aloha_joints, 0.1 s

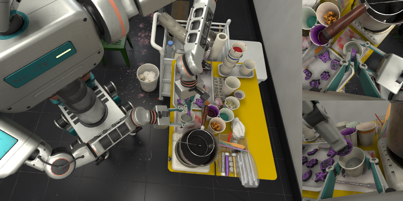R joints 54 -13 -97 72 -1 -40 -97, 484 358 42, 50 78 -37, 84 -54 0, 61. L joints -51 112 37 130 -122 66 27, 465 360 118, 25 -6 -97, -29 -96 -1, 10. Torso joints 259. Camera 603 50 871, -34 25 -91, 65 76 -3
[-0.891, 1.961, 0.651, 2.266, -2.132, 1.159, 0.472, 0.07, 0.944, -0.229, -1.696, 1.252, -0.009, -0.701, -1.698, 0.42, 0.259]

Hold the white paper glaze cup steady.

[-0.939, 2.027, 0.585, 2.220, -2.145, 1.022, 0.565, 0.05, 0.946, -0.228, -1.695, 1.254, -0.007, -0.703, -1.699, 0.42, 0.258]
